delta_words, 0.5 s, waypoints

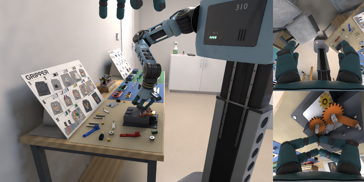R 30 355 743, -18 96 24, -73 3 -68, 1, tips 19 -9 110, 19 9 109, -19 7 108, -19 -6 108. L -17 -46 294, 0 100 0, -50 0 87, 112, tips 19 66 131, 19 -66 131, -19 -66 131, -19 66 131. Base. Camera 401, 0 33 94, 100 0 0

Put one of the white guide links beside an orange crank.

R up 1 tipaway 0 open 11t500494499i500505500m500507501r500493500 L right 0 tipaway 0 B500500500
